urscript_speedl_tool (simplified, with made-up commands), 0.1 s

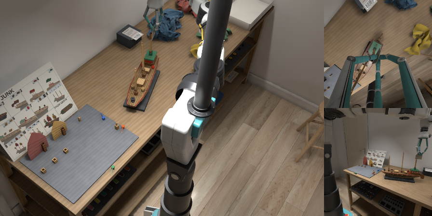R 15 1225 1613, 0 100 0, 96 0 -27, 0, tips 0 -8 199, 4 3 199, -5 3 199. Base. Camera 1524, 3 76 65, 100 -5 0

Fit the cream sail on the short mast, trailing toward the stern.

speedl(in_tool([-0.002, 0.008, 0.022, -0.03, -0.02, 0.07]), a=5)
rq_move(252)
set_thumb([0.000, 0.000, 0.000])
set_index([0.000, 0.000, 0.000])
set_middle([0.000, 0.000, 0.000])
set_base([0.000, 0.000, 0.00])
